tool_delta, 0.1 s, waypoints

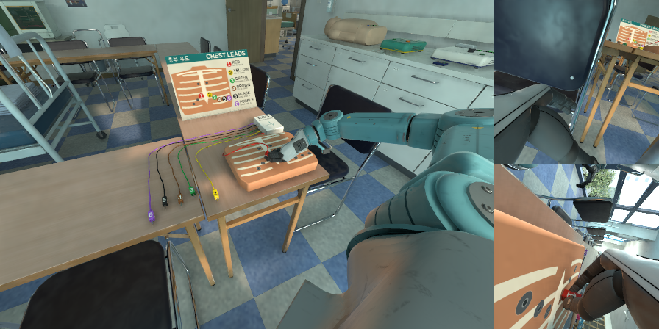R 77 408 499, -68 56 47, -57 0 -82, 1, tips 15 36 124, 16 57 125, 6 45 63. L -118 617 -131, 51 56 65, 78 1 -62, 96, tips 15 12 123, 21 -106 124, 4 -106 125. Base. Head -48 42. Camera 1186, 0 67 74, 100 0 0

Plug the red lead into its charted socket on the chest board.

R498501500500500500499t507536480i508465479m500500500 L500500500 B500501500
